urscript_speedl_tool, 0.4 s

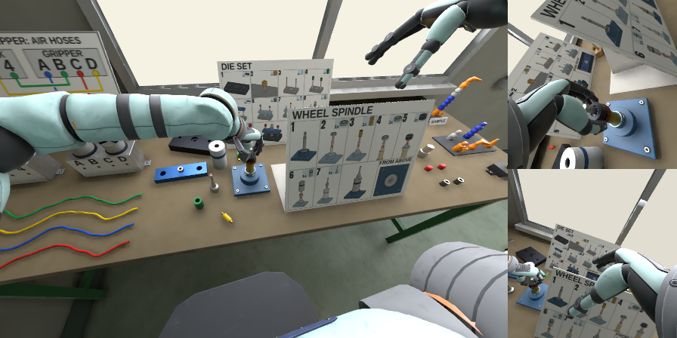R 219 106 299, -47 88 0, -1 0 100, 81, tips 13 -10 103, 18 89 104, 3 90 105. L 4 364 334, -1 100 0, -65 -1 -76, 35, tips 11 -15 104, 20 -63 105, 6 -63 105. Base. Head -15 44. Camera 492, 3 79 62, 100 -4 0

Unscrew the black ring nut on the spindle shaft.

speedl(in_tool([-0.001, 0.000, 0.000, 0.00, 0.00, 0.00]), a=5) # right
rq_move(0) # right
set_thumb([0.000, 0.000, 0.000]) # right
set_index([0.000, 0.000, 0.000]) # right
set_middle([0.000, 0.000, 0.000]) # right
speedl(in_tool([-0.002, -0.002, 0.001, 0.00, 0.00, 2.08]), a=5) # left
rq_move(144) # left
set_thumb([0.003, -0.001, 0.000]) # left
set_index([0.000, 0.000, 0.000]) # left
set_middle([0.000, 0.000, 0.000]) # left
set_base([0.000, 0.000, 0.000])
set_head([0.00, 0.00])
